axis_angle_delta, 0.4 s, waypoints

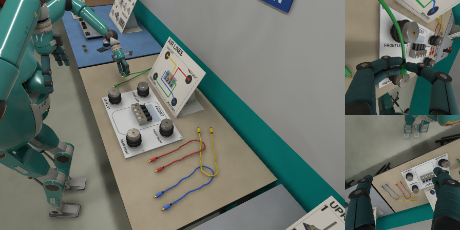R 324 -183 1231, 0 0 -100, 0 100 0, 126, tips 0 -75 146, 12 74 147, -12 74 147. L 488 280 906, 36 -59 -72, 35 -64 69, 6, tips 0 14 130, 12 -8 131, -12 -10 131. Base. Camera 628 -818 1668, 9 71 -70, 100 -7 6

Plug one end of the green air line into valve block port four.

right position: 0.0 0.0 0.0
left position: 1.0 -7.0 0.3; rotation: -0.09 -0.95 -0.29 25.9; gripper: 0.0; thumb: 0.0 -1.7 -1.2; index: 0.0 1.3 -0.9; middle: 0.0 1.5 -0.9
